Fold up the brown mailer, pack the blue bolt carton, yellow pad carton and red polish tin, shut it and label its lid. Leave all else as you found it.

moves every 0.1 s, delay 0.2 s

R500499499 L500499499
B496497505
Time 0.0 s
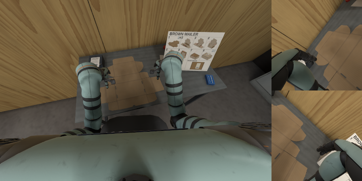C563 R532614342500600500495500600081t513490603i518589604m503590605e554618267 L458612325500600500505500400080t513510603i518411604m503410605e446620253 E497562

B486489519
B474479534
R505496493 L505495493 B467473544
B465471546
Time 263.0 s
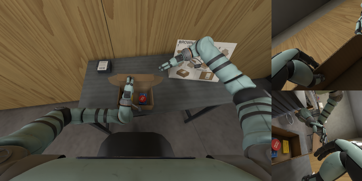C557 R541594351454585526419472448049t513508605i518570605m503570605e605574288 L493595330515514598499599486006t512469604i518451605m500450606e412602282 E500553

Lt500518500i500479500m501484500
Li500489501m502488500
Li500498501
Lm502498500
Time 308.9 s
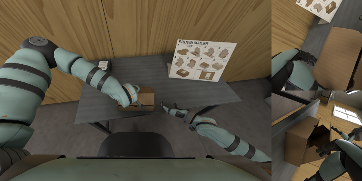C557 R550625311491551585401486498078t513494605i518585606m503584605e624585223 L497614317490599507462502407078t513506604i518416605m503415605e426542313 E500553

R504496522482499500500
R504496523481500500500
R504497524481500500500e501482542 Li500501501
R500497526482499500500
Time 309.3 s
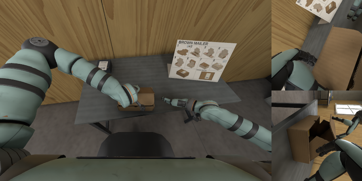C557 R553625320490573568401485501078t513494605i518585606m503584605e628575243 L497615317490599507462502407078t513506604i518416605m503415605e426542313 E500553

R496498528482498500500
R492499531481498500500 Li500501500
R489499534482498501500
R486500535482497501500
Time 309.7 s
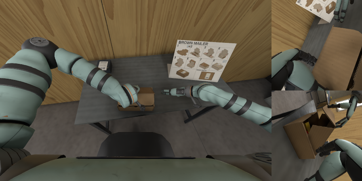C557 R553625332489589544401486504078t513494605i518585606m503584605e624574262 L497615317490599507462502407078t513506604i518416606m503415605e426542313 E500553

R485501535482497500500
R480502530484498500500
R473504524486499499500
R465507518490499498500 Lt500499500
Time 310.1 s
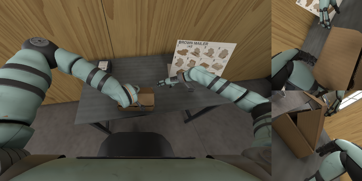C557 R547627347486598517401485503078t513494605i518585606m503584605e610577282 L497615317490599507462502407078t513506604i518416605m503415605e427542313 E500553

R456509511493499498500
R451511506495500498500
R449513505496500497500
R451514503496500498500
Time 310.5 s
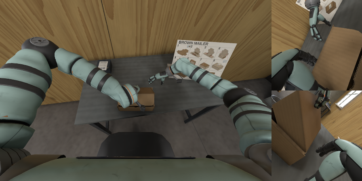C557 R530631354488599501401488503078t513494605i518585606m503584605e593579295 L497615317490599507462502407078t513506604i518416605m503415605e427542313 E500553

R455514499497500498500
R462513496497500499500
R470514492498500500500 Li501500500
R480511492499500500500
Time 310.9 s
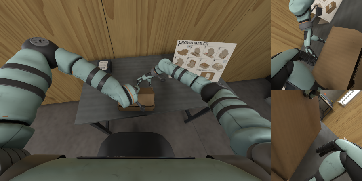C557 R510638355491599494400491503078t513494605i518585606m503584605e576582301 L497615317490599507462502407078t513506604i518416605m503415605e427542312 E500553

R491504496
R498499498 Li500501500
hold
hold
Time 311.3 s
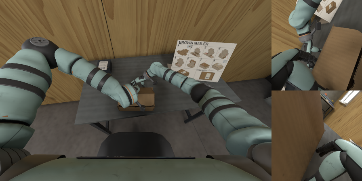C557 R503642353491599492400491503078t513494605i518585606m503584605e572584301 L497615317490599507462502407078t513506604i518415605m503415605e427542313 E500553

Li499501500
hold
hold
Li500501501
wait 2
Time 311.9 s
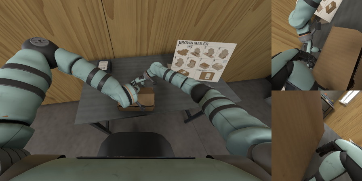C557 R503642353491599492400491503078t513494605i518585606m503584605e572584301 L497615317490599506462502407078t513506604i517415605m503415605e427542313 E500553

hold
R500498496e502497501 L500504500506500500500
R500498493 L500508501511500500500
R500498492 L500510503510500500500
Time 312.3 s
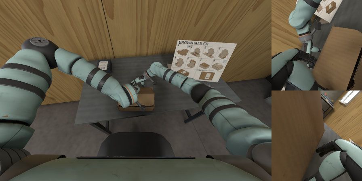C557 R503642352491599492400491504078t513494605i518585606m503584605e573583301 L497616317490599510462506407078t513506604i517416606m503415605e428543313 E500553

R501499493 L500511506507500500500
L500510509
Ri501499500 L499510510499500500500
L499510511496500500500i501501499
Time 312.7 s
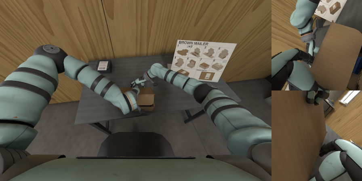C557 R503642350491599492400491504078t513494605i517585605m503584605e575583301 L497620320490597520463515409078t513507604i517416606m503415605e429549313 E500553

L500510510495500500500t499497500
Ri501500499 L500506505496500499500t499497501
R499498498i502500499 Lt499496501
Ri502501499 Lt499495501
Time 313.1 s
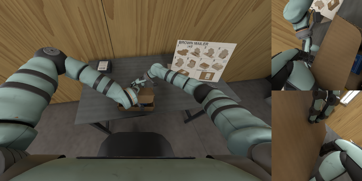C557 R503642350491599492400491504077t513494605i517584605m503584605e575583301 L497624324490599514463509408080t513508604i518416605m503415605e428550313 E500553

Lt499494501i500500501
Ri502502500
Ri502502500 Lt499494501i500501501
Ri502502500
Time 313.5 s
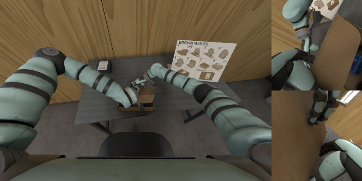C557 R503642350491599492400491504077t512494605i517583605m503584605e575583301 L497624324491599514463509408079t513507604i518414605m503415605e427550312 E500553

Ri502502500
Li500502501
Ri502502500 L499500499i500503501
L499505496503500500500
L499509492506500500500
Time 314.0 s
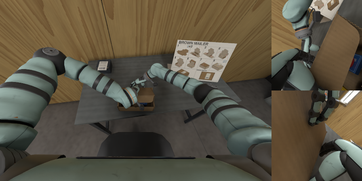C557 R503642350491599492400491504078t512494605i517585605m503584605e575583301 L497624324491599514463509408078t512506604i518414605m503415605e427550312 E500553

L500509489502500501500t500496501
L500507489495500501500t500496501i501505501e503500501
Ri502500500 L499504493488500500500i501507502
L500500497484501500500i502509502
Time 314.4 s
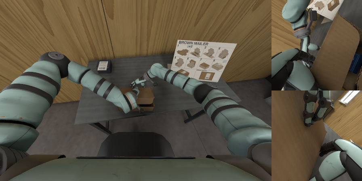C557 R503642350491599492400491504078t513494605i518585605m503584605e575583301 L497628321490598517463512408080t513505604i517411604m503414605e429553312 E500553

L500498498481501501500m501503501
L500498498481500501500i502510503
L501500497486500500500i501510502m501505501
L501504495492501500500t497495500i501510502
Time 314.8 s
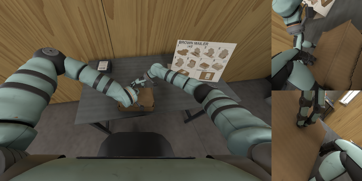C557 R503642350491599492400491504078t513494605i519585605m503584605e575583301 L497627320490599495463492407080t514506604i518412604m503412605e427548313 E500553

Ri500501500 L501507493t497495501i501510502m502506501
Ri499500500 L500508493499500500500
L499507494500500500500t500503500m500499500
Ri499499500 L499506495t501504500i500502501
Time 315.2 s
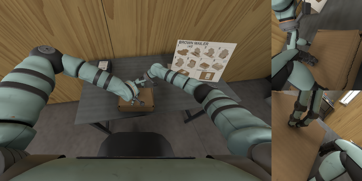C557 R503642350491599492400491504079t513494605i519586605m503584605e575583300 L498629318490599486463484409071t512502605i518419606m504417605e426550312 E500553

L500506497i500500501m499498500
L500506498i500499500
R500499499 Li500497499m500498500
Li500496499
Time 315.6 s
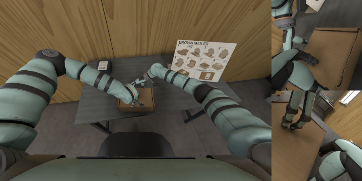C557 R503641350491599492400491503078t513494605i518585605m503584605e575583301 L498632318491599487463484409074t512506605i518422607m503416605e427552312 E500553

Li500493498
Li500492497
R501496500 L499501498i500491497
R506483506 L499488498i500491496
R512470511 L500474499i500491496
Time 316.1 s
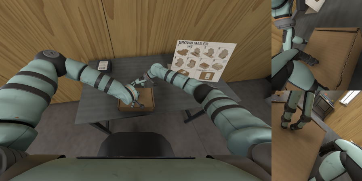C557 R503641350491599492400491504078t513494605i518585605m503584605e575583301 L498632318491599488463485408075t512506605i518420607m503415604e427552313 E500553

R522465506 L501466499i500497499m500501501e499470501
R529464499 L500467498i500500499
R533466497 L500479498m500501500
R531468497499500500500
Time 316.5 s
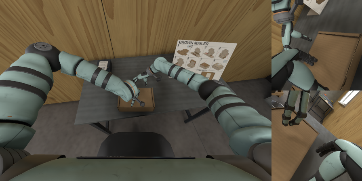C557 R510629353491599492400491504078t513494605i518585605m503584605e584576301 L497621317490599486463484409078t512506605i518415606m503415606e426541312 E500553

R518481498 L500498499
R506493499
hold
hold
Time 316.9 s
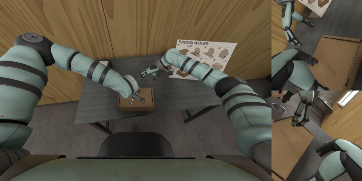C557 R520619352491599492400491504078t513494605i518585605m503584605e591571300 L497618317490599486463483409076t512506605i517419607m503415605e425539312 E500553

hold
hold
hold
hold
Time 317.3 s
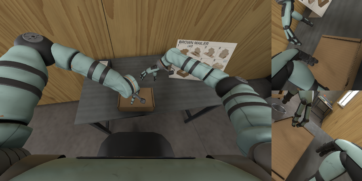C557 R521619352491599492400491504078t513494605i518585605m503584605e591571300 L497618317490599486463483409076t512506605i517419607m503415605e426539312 E500553

R499499499
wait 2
R510493485503500498500t500503500i500497500m500497500 L484501511508498498500t500498500m500503500
R521488471505500495500t500508500i500491500m500492500 L469504524515496497500t500493500i500502499m500508500
R524487465505500494500t500511500i500488500m500488500e536483480 L463506528517495496500t500489500i500506499m500512500
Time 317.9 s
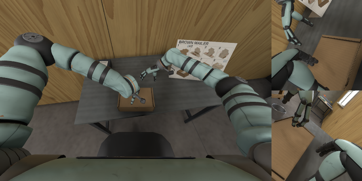C557 R522618350492599493400492504077t513495605i518584605m503584605e594571298 L495618319491599491464488408075t512505605i517419607m503416605e423540311 E500553

R521488467504500495500t500511500i500489500m500488500 L462507529518495496500t500490500m500512500
R513492479502500497500t500510500i500489500m500488500 L462507529518495497500t500491500m500512500
Rt500511500i500488500m500488500 L463507530518495497500t500491500i500505499m500512500
R500499500500499499500t500510500i500488500m500488500 L463507531518495496500t500491500i500509500m500511500e474516485
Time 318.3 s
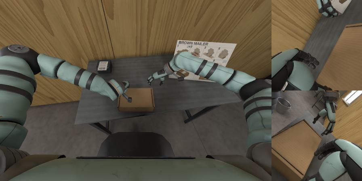C557 R531614338499600500400499504050t513507605i518570606m503570605e608565291 L479622334497599516471514405053t512493605i517425606m503430605e407547307 E500553

Rt500510500i500488500m500488500 L463508531518495496500t500491500i500510500m500505500e477515485
Rt500510500i500494500m500495500 L463508529518495496500t500492500i500510500m500504500e480517485
Rt500510500i500494500m500495500 L463507528518495496500t500497500i500505500
Rt500504499i500495499m500497499 L464507529518495496500m500501500
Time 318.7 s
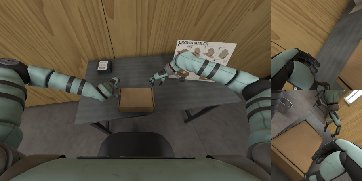C557 R531614338500600500400500503024t513519605i518556606m503556605e608565290 L463625348500591541479540411032t512483605i517436606m503440605e396553299 E500553

Rt501511496i499489497m500493498 L464507530518495496500t501494498i500505499m500503499e491519489
Rt500503499i500498499m500499499 L464507530518495496500t500498500i500503500m500501500e496519492
Rt501510498i500495499m500498500 L464507530518495497500t500499500e499522493
Rt501514496i500493498m500497499 L465508530518495497500m500499500e500528491
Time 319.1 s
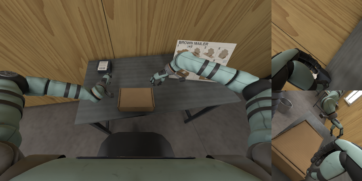C557 R531614338500600500400500503008t513529603i517548604m503551604e608565291 L447628363501577564489563423024t513479604i517441605m503442605e392561295 E500553

Rt499496501i500504501m500501501 L465508530518495496500m500499500e502536488
L465507530518495496500e507542486
L467506528517495496500e513541488
L478504516511496498500e511526494
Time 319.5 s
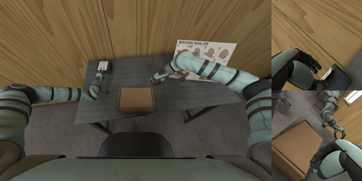C557 R531614338500600500400500503008t513530603i518550604m503552605e608565290 L432632377500558582497581442026t513480605i517441606m503441605e392575289 E500553

Le505511499
L500499500
hold
L501499501
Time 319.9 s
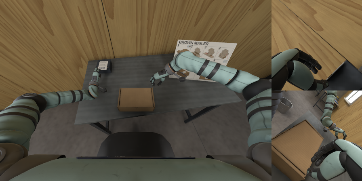C557 R531614338500600500400500503014t512526604i518552605m503553605e608565290 L426632382498550587501587450026t513480605i517441606m503441605e395582287 E500553

L502503509
L502506517500499500500t500498500i500502500m500502500e519514505
R501499499 L501505519t500495499i500505499m500501500e520515504
L501502516t500498500i500502500m500502500e518511504
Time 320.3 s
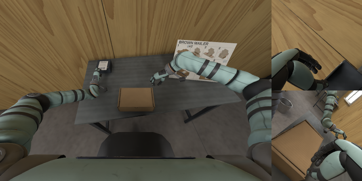C557 R531614338500600500400500503014t512526604i518552605m503553605e608565291 L427634386497550587501587450025t513480605i517441606m503442605e399585289 E500553

L501500514m500501500
L500499512t500501500
L500497507
L499497502
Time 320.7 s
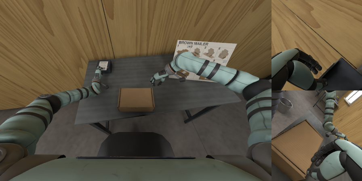C557 R532614338500600500400500503014t512526604i518552605m503553605e608565290 L427636393497550587501587450021t513477605i517444606m503443605e406588291 E500553

hold
Lt500497500i500505499m500503500
Lt500495500i500507499m500505500
Lm500505500
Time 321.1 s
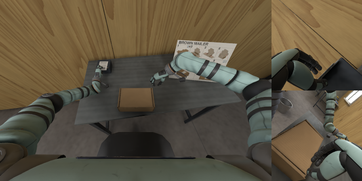C557 R532614338500600500400500503014t512526604i518552605m503553605e608565290 L427636394497550587501587450020t513477604i517444606m503444605e406588292 E500553

Lt500496500i500504500m500505500
Lt500496500i500504500m500505500
Lt500496500m500505500
Lt500496500i500504500m500505500
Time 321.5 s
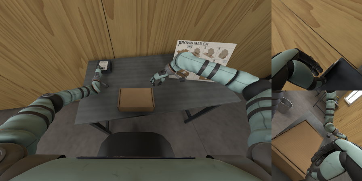C557 R532614338500600500400500503014t512526604i518552605m503553605e608565290 L427636394497550587501587450008t513472604i517451605m503450605e406588291 E500553

Lt500496500i500504500m500505500
Lt500496500i500504500m500505500
Lt500495500i500504500m500501500
Lt500495498i500503499m500502498
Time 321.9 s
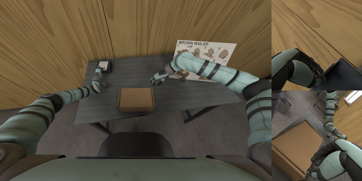C557 R532614338500600500400500503014t512526604i518552605m503553605e608565290 L427636394497550587501587450001t513469605i517455605m503455606e406588292 E500553

Lt501484494i500509496m500506497
Lt503475488i499515492m501510495
Lt503472486i498517491m501511495
hold
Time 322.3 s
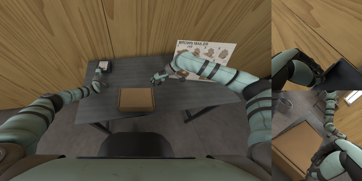C557 R532614338500600500400500503014t512526604i518552605m503553605e608565290 L426636394497550587501587450000t513467604i518457605m503456605e406588292 E500553

Lt503475487m500511494
hold
hold
L500499494499500499500i498515492
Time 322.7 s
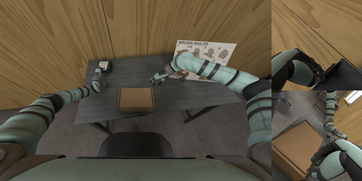C557 R532614338500600500400500503014t512526604i518552605m503553605e608565291 L426635394497549587501587451000t513466604i518458605m501456605e406588292 E500553

L500497489
L501496485
L501493482
L501488480m504513492
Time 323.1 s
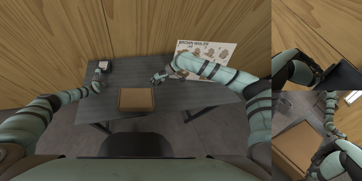C557 R532614337500600500400500503014t512526604i518552605m503553605e608565289 L427635391497550587502587450000t513465604i517457605m501455606e403587289 E500553

L500484481
L500482487i500517491m503508496
L501481490
L501478492e485486497
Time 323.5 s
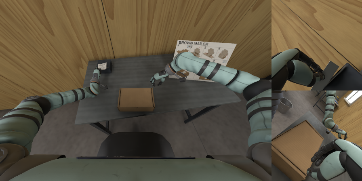C556 R532614338500600500400500503014t512526604i518552605m503553605e608565291 L427629386497550586502587450000t514464604i516457605m503459604e395584287 E500553

L500473493t501477488m499506497e486483498
L500467495e487482498
L500464496e488481498
L500464496e488482498
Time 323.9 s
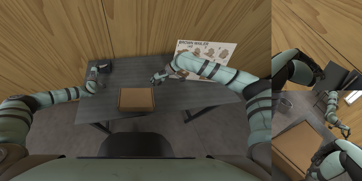C557 R532614338500600500400500503014t512526604i518552605m503553605e608565290 L427618382497550586502586450000t514464604i517457605m503459604e388577284 E500553

L500466497e490482499
L501479499
hold
L500498499
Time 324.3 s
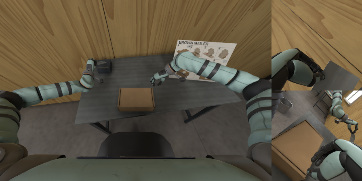C557 R532614338500600500400500503014t512526604i518552605m503553605e608565290 L427605382497550586502586450000t514464604i517457605m503459604e383570283 E500553

hold
L503497496
L517493487t500477488m502507496
L531488476
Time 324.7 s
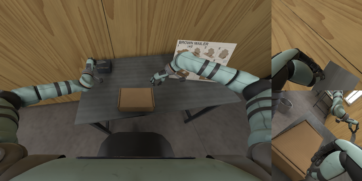C557 R532614338500600500400500503014t512526604i518552605m503553605e608565290 L428605381497550586502586450000t514464604i517457605m503459604e383569283 E500553

L538485471e504506501
L539485471m499506496e506507504
L539485471e509511505
L539487471e512515505
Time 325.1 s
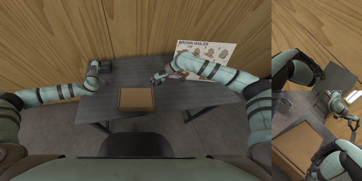C557 R532614338500600500400500503014t512526604i518552605m503553605e608565290 L443599370497550586502586450000t514464604i517457605m505458604e384572283 E500553

L539488471e515517506
L538490471500501500500e518520506
L538493471e522523506
L539497471e526525506
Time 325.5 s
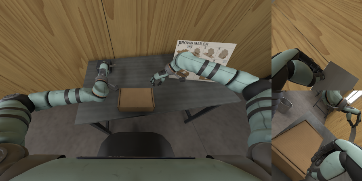C557 R532614338500600500400500503014t512526604i518552605m503553605e608565290 L460595357498551586501586449000t513464603i517457605m504458604e391580285 E500553

L539501471e530528504
L538504471t500478488i499518490e532529502
L538507471501501500500e534528499
L538509471e536526497
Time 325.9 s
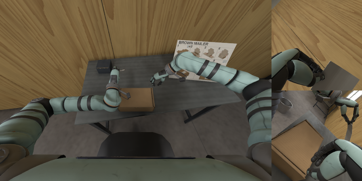C557 R532614338500600500400500503014t512526604i518552605m503553605e608565290 L477595344498551586501586449000t513464603i517457605m504458604e403592287 E500553

L539510471e538525495
L539511470i498516491e539523492
L538511470e538520490
L535510473e535517490
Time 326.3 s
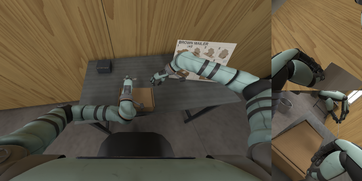C557 R532614338500600500400500503014t512526604i518552605m503553605e608565290 L494600332498550587501587450000t513465603i518458604m504457605e420604284 E500553

L521505483
hold
L499499499
hold
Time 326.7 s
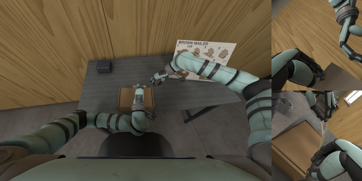C557 R531614338500600500400500503014t512526604i518552605m503553605e607565291 L504603324498550587501587450000t513465603i517458604m504457605e430609281 E500553

hold
hold
R498499499 L499506499500498501500
R497499498 L499513498500496502500
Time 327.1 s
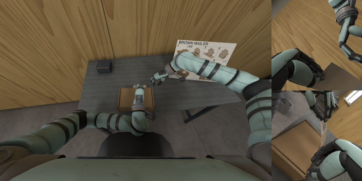C557 R532614338500600500400500503014t512526604i518552605m503553605e608565291 L504603324498550587501587450000t513465603i517458604m504457605e431608281 E500553

R496499498 L499516497500496503500
R496500498 L500516497500497502500
R497500499 L499515498500498501500
R497500499 L499515497
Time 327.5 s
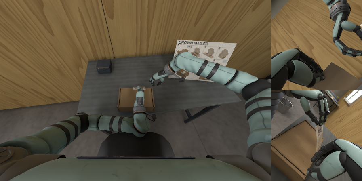C557 R530614338500600500400500503014t512526604i518552605m503553605e607565291 L504610324492550586501587450000t513465603i517458604m504457605e433611277 E500553

R496500498 L499515495e501502496
R494500498 L499513492e501503496
R489502498 L499512490e501504493
R482505498 L499513489e501505491
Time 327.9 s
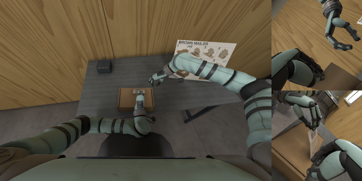C557 R529615338500600500400500503014t512526604i518552605m503553605e606566292 L504617322491550586500587450000t513465603i517458604m504457605e433613275 E500553

R474507499 L499513490t502478489i499517491e501504492
R468509499 L499513491499500500500
R466509499 L499514492
R467510498 L499514493
